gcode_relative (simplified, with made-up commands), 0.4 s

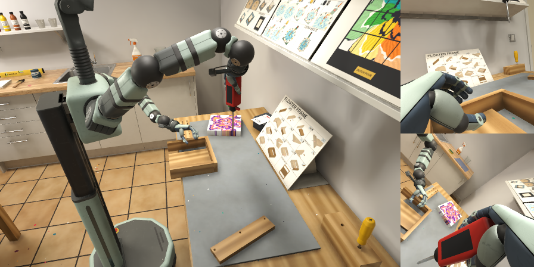R 513 -353 473, 4 14 -99, 34 93 15, 25, tips -17 18 97, 20 50 103, 6 61 105, -11 61 102. L 450 -55 113, 6 -81 -58, -85 26 -46, 38, tips 13 -14 104, 17 -65 105, 4 -65 105, -10 -65 102. Base. Camera 107 -1084 816, 31 79 -53, 92 -40 -7

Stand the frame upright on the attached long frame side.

T1 G91 G1 X-0.3 Y0.4 Z0.0 A0.0 B0.0 C0.0 S10.1
T2 G91 G1 X-61.7 Y19.5 Z1.0 A-5.0 B-14.7 C0.4 S38.1
